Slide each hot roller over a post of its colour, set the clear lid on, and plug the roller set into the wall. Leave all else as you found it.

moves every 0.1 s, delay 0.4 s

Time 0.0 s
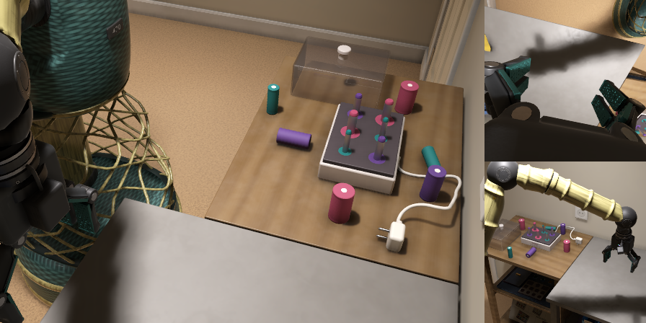C542 R444609336500600500540500592112e424504446

hold
R500499500 B500500506
B500500521
R502499501 B500500538
R504499502 B500500550
B500500554
B500500549
R499500501 B500500536
B500500518
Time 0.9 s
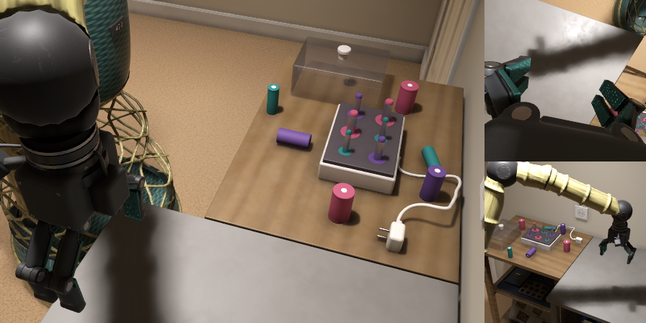C542 R466609344501600500530500595112e434504451

R498500499
R497499498
hold
hold
R509505510500496500460
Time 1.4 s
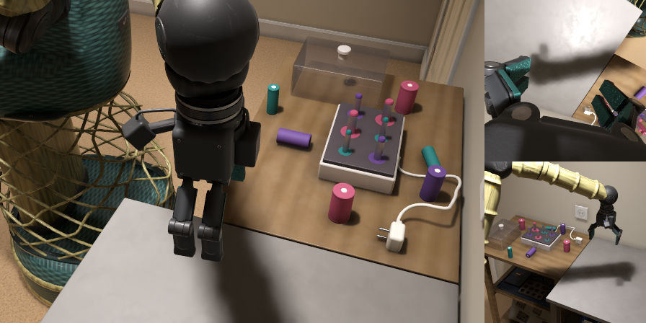C542 R487609356500600499519501598112e444504458

R518512519500491500460
R526518528500487500460
R531521533500484500460
R533523535500483500500e510503510
R534523535500483500500e512504510
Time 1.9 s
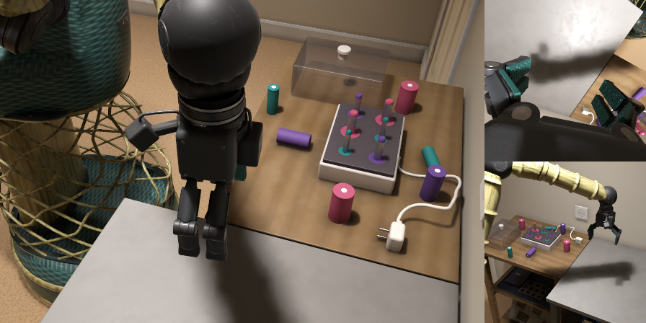C542 R491611359500600500513500599098e444504459

R535523536500482500500e511505508
R534523536501482499500e510505506
R533523535501483499500
R534523536500483499500
R535524536500482500500
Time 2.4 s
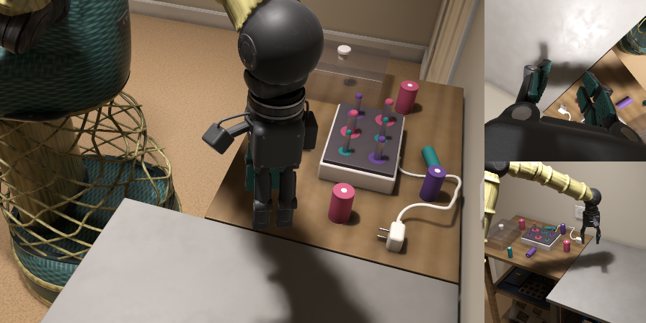C542 R509624378499600499480501598059e450506464

R535523536501483500500
R533522534501484499500e515510504
R531521532500484499500
R525516526500487499500
R516512518501492499500
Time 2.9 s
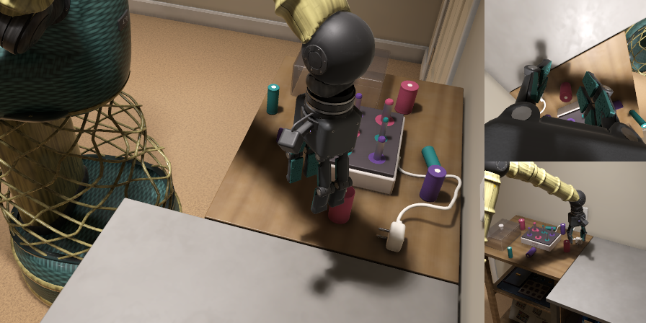C542 R528637398499600500449500586059e458511467

R508506509501496499500
hold
hold
R500499500500500500500
R500501500
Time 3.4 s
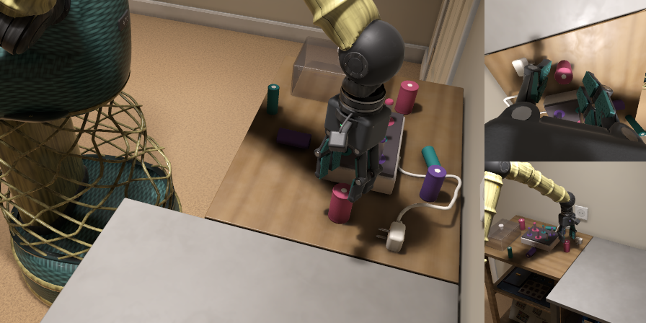C542 R539646410500600500433500574059e464515468

R500508500
R500515499
R500519499499501501500
R500518499
R500513501
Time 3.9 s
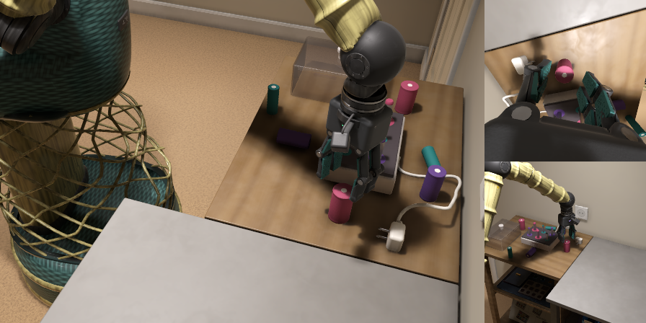C542 R540647410500600500433500574059e464516468

R500509501
R500504500
R500501500
hold
hold
